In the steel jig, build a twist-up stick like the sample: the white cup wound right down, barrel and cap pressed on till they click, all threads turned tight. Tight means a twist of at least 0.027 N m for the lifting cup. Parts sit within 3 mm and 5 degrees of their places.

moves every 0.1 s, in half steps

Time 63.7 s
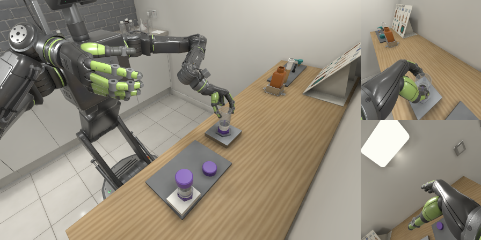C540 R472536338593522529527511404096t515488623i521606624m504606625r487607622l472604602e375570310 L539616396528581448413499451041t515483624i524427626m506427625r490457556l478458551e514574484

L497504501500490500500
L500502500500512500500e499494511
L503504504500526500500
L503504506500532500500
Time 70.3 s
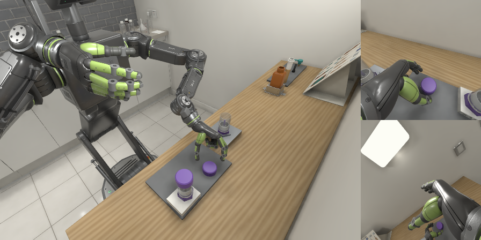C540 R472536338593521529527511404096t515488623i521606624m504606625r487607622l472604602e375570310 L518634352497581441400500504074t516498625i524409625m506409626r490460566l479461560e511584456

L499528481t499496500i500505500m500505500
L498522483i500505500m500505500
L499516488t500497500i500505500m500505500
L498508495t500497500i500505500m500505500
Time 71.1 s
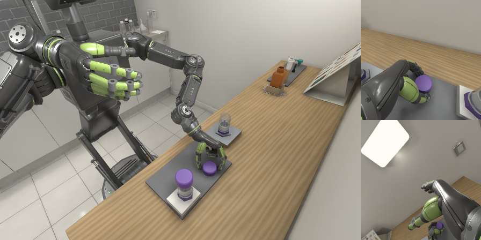C540 R472536338593521529527511404096t515488623i521606624m504606625r487607622l472604602e375570310 L518640348497580441400500505055t515491625i524421625m506421626r490460566l479461560e509588451

Lt500496500i500505500m500506500
Lt500496500i500505500m500506500
Lt500501500i500499500m500506500
Lt500496500i500502500m500502499
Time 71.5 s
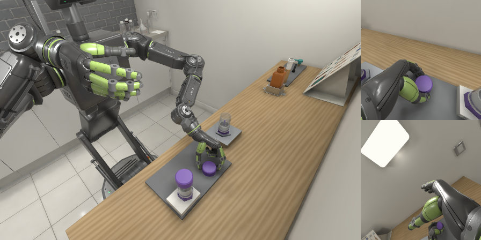C540 R472536338593521529527511404096t515488623i521606624m504606625r487607622l472604602e375570310 L518640348497581441400500505050t515490625i524425626m507426626r490460566l479461560e509588451

Lt501487499i499505499m499504498r500500498l500500498
Lt501479497i499509498m499507497r500500497l501500497
Lt501480497i499509498m499508497r500500497
Lt501479497i499511498m500510498r500500497l501499497
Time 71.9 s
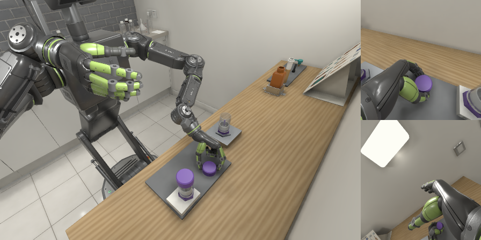C540 R472536337593521529527511404096t515488623i521606624m504606625r487607622l472604602e375570310 L518640348497581441400500505047t515487624i524425625m506425625r490460563l479461557e509588451

Lt501480497r500500497
Lr500500497l500500498
Lr500500497l500500498
hold
Lr500499497l500499498
hold
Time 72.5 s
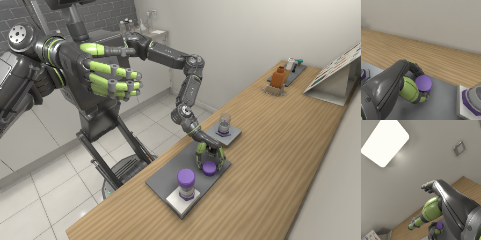C540 R472536337593521529527511404096t515488623i521606624m504606625r487607622l472604602e375570310 L518640348497581441400500505047t515487624i524426625m506426625r490460558l479460553e509588451

hold
Lr499499499l500499499
hold
hold
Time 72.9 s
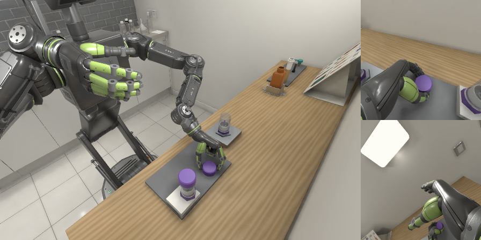C540 R472536337593521529527511404096t515488623i521606624m504606625r487607622l472604602e375570310 L518640348497581441400500505047t515487624i524426625m506426625r490458557l478459551e509588451

Lr500498499
hold
hold
hold
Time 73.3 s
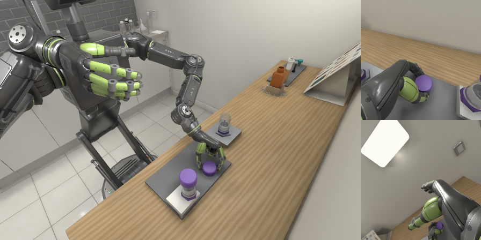C540 R472536337593521529527511404096t515488623i521606624m504606625r487607622l472604602e375570310 L518640348497581441400500505047t515487624i524426625m506426625r490457556l478458551e509588451

hold
hold
hold
hold
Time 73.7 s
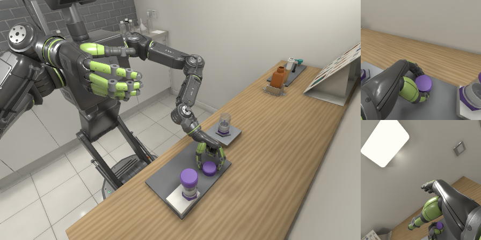C540 R472536337593521529527511404096t515488623i521606624m504606625r487607622l472604602e375570310 L518640348497581441400500505047t515487624i524426625m506426625r490457556l478458551e509588451

hold
hold
hold
hold
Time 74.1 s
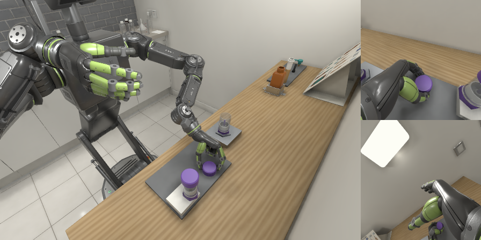C540 R472536337593521529527511404096t515488623i521606624m504606625r487607622l472604602e375570310 L518640348497581441400500505047t515487624i524426625m506426625r490457556l478458551e509588451

L502472505500498500500e505482498
L505446512500494500500e510468503
L514428530500488500500e515464519
L521426554500484500500e519462537
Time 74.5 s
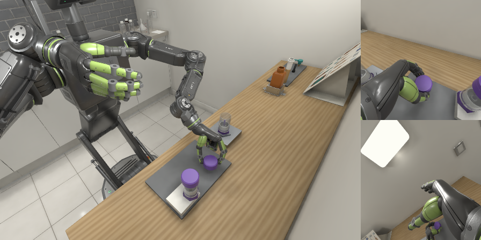C540 R472536337593521529527511404096t515488623i521606624m504606625r487607622l472604602e375570310 L520631351500581441400500500047t514487624i524426625m506426625r490457556l478458551e511583453

L528432571500482500500
L533440579500478500500
L535448584500476500500
L537452585500476500500e511472560
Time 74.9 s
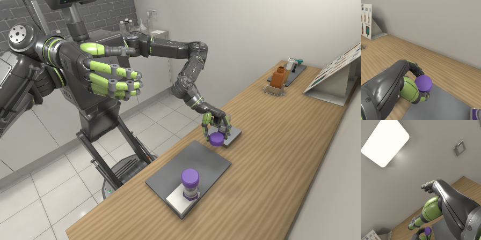C540 R472536338593521529527511404096t515488623i521606624m504606625r487607622l472604602e375570310 L527618367509581441401500484047t514487624i524426625m506426625r490457556l478458551e514577466

L536456587500478500500
L536460587500478500500
L537466588500480500500
L535476584500482500500e496484563
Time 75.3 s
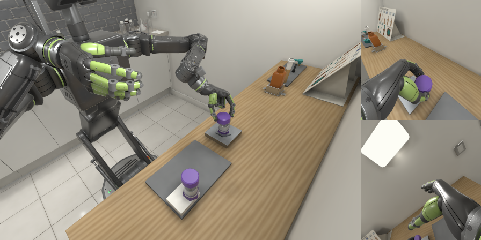C540 R472536338593521529527511404096t515488623i521606624m504606625r487607622l472604602e375570310 L535609386519580443405500468047t514487624i524426625m506426625r490457556l478458551e515572481

L525500563500488500500
L514522534500494500500
L504520514
hold
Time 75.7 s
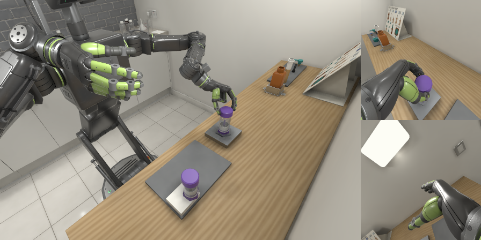C540 R472536338593522529527511404096t515488623i521606624m504606625r487607622l472604602e375570310 L540612396522580444407499462047t514487624i524426625m506426625r490457556l478458551e514572488

L497498501
hold
hold
hold
L497500501501494498500
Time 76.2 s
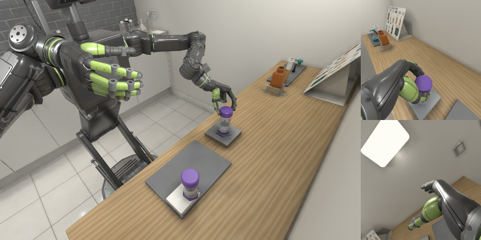C540 R472536338593522529527511404096t515488623i521606624m504606625r487607622l472604602e375570310 L540612396523580445408500462047t514487624i524426625m506426625r490457556l478458551e514572488

L495504502501486498500
L495506502500480500500
L496506500500476500500
L496506500500488500500
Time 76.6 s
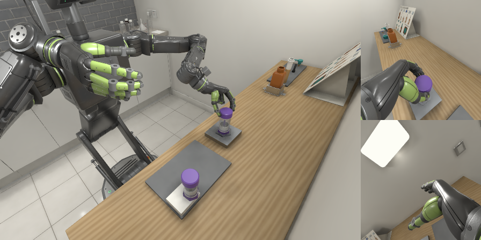C540 R472536338593522529527511404096t515488623i521606624m504606625r487607622l472604602e375570310 L539614396530580449414500449047t514487624i524426625m506426625r490457556l478458551e515574483

L500504500500512500500
L504502502500528500500
L503500506500532500500t503480497e495490545
L503500506500532500500
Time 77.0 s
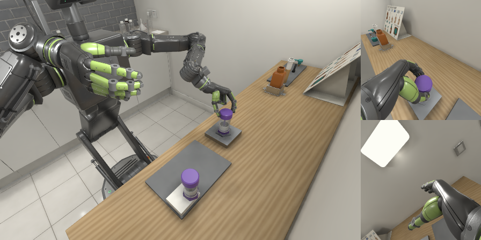C540 R472536338593521529527511404096t515488623i521606624m504606625r487607622l472604602e375570310 L540615396520580444406500466047t515487624i524426625m506426625r490457556l478458551e514573489

L500500504500532500500
L499500502499532502500
L501500498497532501500
L501500498498530499500
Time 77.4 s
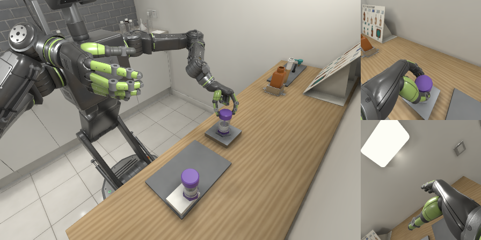C540 R472536338593522529527511404096t515488623i521606624m504606625r487607622l472604602e375570310 L539615396506580441400500490047t516488624i524426625m506426625r490457556l478458551e512573498

L503500499500526500500t500480497
L502500501500520500500
L501502503500512500500
L499506502
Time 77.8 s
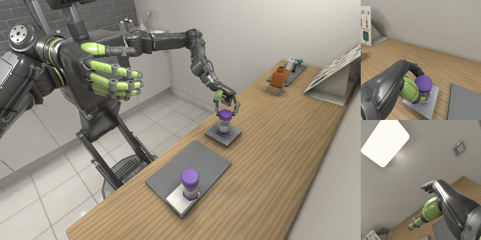C540 R472536338593522529527511404096t515488623i521606624m504606625r487607622l472604602e375570310 L540616396498580441400500503047t515487624i524426625m506426626r490457556l478458551e511572501

L497506501
L497508501
L497508501
L497508501
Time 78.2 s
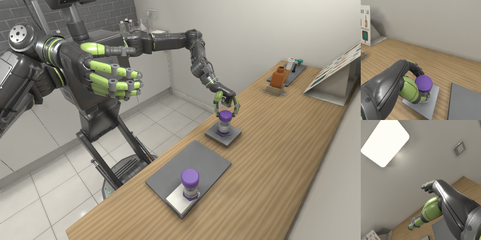C540 R472536338593521529527511404096t515488623i521606624m504606625r487607622l472604602e375570310 L540617396498580440400500503047t516487624i524426625m507426625r490457556l478458551e510573501

hold
hold
L497514501t500476496i499513498m499512497
L497520501t501466492i498517496m499516495e501504498
L496526503t501464491i498518496m499517495e501502498
